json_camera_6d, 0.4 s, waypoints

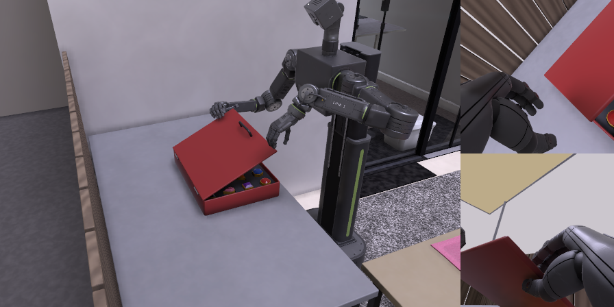R -32 -166 1784, 23 69 -69, -39 -58 -72, 12, tips 12 27 105, 17 52 106, 3 52 106, -11 52 102, -23 54 92. L 172 -39 1397, 2 86 51, 97 -13 19, 35, tips 12 -16 105, 18 -63 105, 3 -63 105, -11 -64 102, -23 -65 92. Base. Camera 951, -2 -86 -51
{"right": {"position": [-0.032, -0.166, 1.784], "rotation": [0.893, -0.429, -0.135, -0.387, -0.581, -0.715], "gripper": 0.012, "thumb": [0.012, 0.027, 0.105], "index": [0.017, 0.052, 0.106], "middle": [0.003, 0.052, 0.106], "ring": [-0.011, 0.052, 0.102], "little": [-0.023, 0.054, 0.092]}, "left": {"position": [0.172, -0.039, 1.397], "rotation": [-0.229, -0.490, 0.841, 0.973, -0.133, 0.188], "gripper": 0.035, "thumb": [0.012, -0.016, 0.105], "index": [0.018, -0.063, 0.105], "middle": [0.003, -0.063, 0.105], "ring": [-0.011, -0.064, 0.102], "little": [-0.023, -0.065, 0.092]}, "base": [0.000, 0.000, 0.000]}

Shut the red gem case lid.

{"right": {"position": [-0.023, -0.149, 1.798], "rotation": [0.928, -0.360, -0.097, -0.312, -0.604, -0.733], "gripper": 0.010, "thumb": [0.013, 0.030, 0.104], "index": [0.017, 0.052, 0.106], "middle": [0.003, 0.052, 0.106], "ring": [-0.011, 0.052, 0.102], "little": [-0.024, 0.054, 0.092]}, "left": {"position": [0.136, -0.082, 1.468], "rotation": [-0.306, -0.475, 0.825, 0.952, -0.156, 0.264], "gripper": 0.035, "thumb": [0.013, -0.016, 0.105], "index": [0.018, -0.064, 0.105], "middle": [0.003, -0.063, 0.105], "ring": [-0.011, -0.064, 0.102], "little": [-0.023, -0.066, 0.092]}, "base": [0.000, 0.000, 0.000]}
